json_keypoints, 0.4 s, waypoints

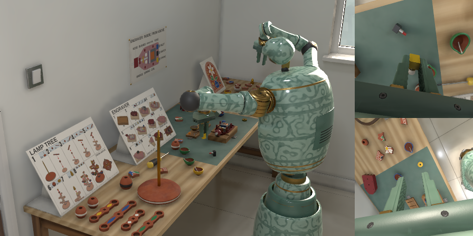R 456 -334 379, 20 -17 -97, -98 1 -20, 29. L 390 252 126, -1 1 -100, 18 98 1, 17. Base. Camera -973 1906 1079, 63 -68 -38, -73 -68 1
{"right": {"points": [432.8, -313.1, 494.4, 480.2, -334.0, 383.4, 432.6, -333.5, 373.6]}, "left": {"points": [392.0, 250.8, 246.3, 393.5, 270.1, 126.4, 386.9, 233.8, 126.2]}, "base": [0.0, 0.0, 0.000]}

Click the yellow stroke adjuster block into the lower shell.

{"right": {"points": [432.6, -313.1, 494.7, 480.0, -333.9, 383.8, 432.4, -333.4, 374.0]}, "left": {"points": [422.0, 124.9, 246.1, 430.4, 136.8, 126.0, 410.8, 112.8, 126.3]}, "base": [0.0, -0.2, 0.000]}
